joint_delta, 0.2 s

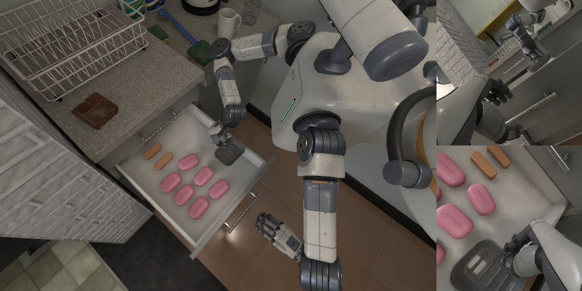R joints 62 16 -99 120 -131 99 -47, 261 20 107, -36 20 -91, 80 -44 -41, 0, tips 17 39 124, 21 53 126, 5 51 124, -12 47 121, -27 49 109. L joints 1 74 -121 78 -121 -104 161, 83 308 83, 56 -44 -70, -56 43 -71, 50, tips 15 -14 125, 21 -79 125, 4 -79 125, -12 -80 122, -28 -81 110. Torso joints 460. Camera 312 409 878, -4 -45 -89, -100 -6 8

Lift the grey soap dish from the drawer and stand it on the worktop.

R505503506507508504500500t503533482i498478490m500493497r501497499l500501500 L500500500500500500500499t500500499i500500500m500500500r500500500l500500500
